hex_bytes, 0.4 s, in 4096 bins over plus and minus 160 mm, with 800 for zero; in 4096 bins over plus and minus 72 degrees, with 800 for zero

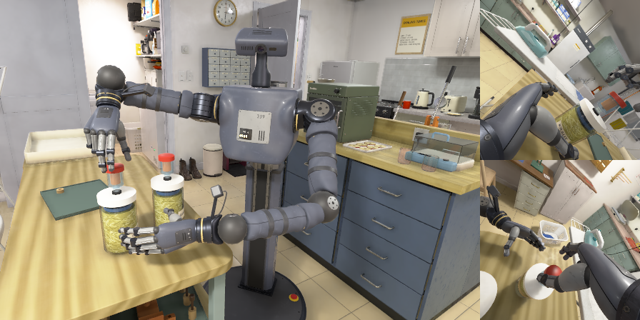R -318 245 730, 0 100 1, 13 1 -99, 63, tips 46 24 123, 25 105 122, 6 100 127, -10 39 78, -21 37 63. L -225 384 666, -82 6 57, 57 -2 82, 96, tips 15 20 118, 21 -114 120, 3 -114 121, -13 -115 117, -29 -112 97. Base. Camera 502, 1 31 95, 100 -4 0

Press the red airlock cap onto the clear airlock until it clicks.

800800800800800800B2278FA8264180E8E17547F198D70A7BFC6E7DA71BBB8897800800800800800800005800800800800800800800800800800800800800800800800800800
